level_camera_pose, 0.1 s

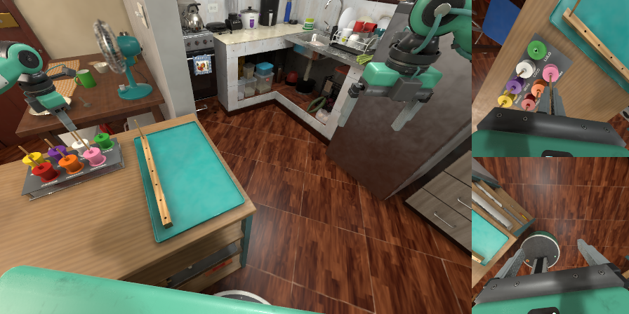R 306 253 351, 0 100 0, 99 0 -13, 110. L -542 372 493, 0 100 -1, 82 0 -57, 5. Base. Camera 578, 0 72 69, 100 0 0
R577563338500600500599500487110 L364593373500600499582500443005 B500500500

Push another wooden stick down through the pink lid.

L364595373500600499582500443000
